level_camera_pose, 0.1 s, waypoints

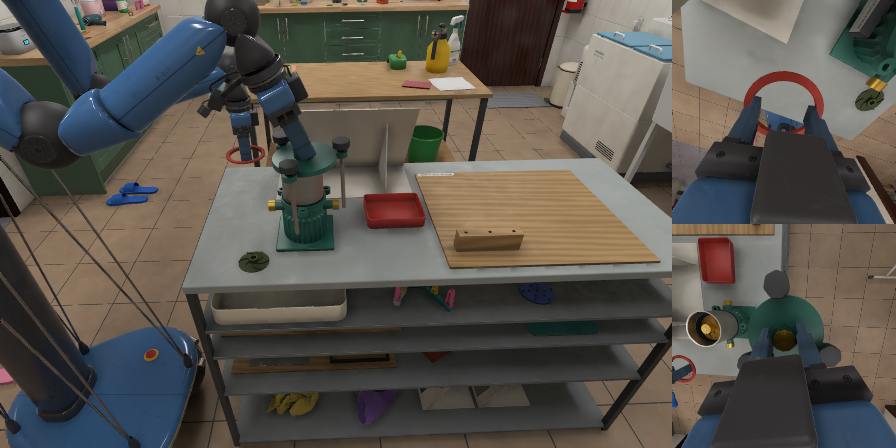R -59 310 646, 38 92 10, 24 0 -97, 36. L -254 506 1021, 0 100 0, 26 0 -97, 63. Base. Camera 682, -1 59 80, 100 1 0
R485577412538592510524500403036 L437627505500600500526500403063 B500500500

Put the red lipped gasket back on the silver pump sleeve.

R485577411538592510524500403000 L450612494501600500515500401064
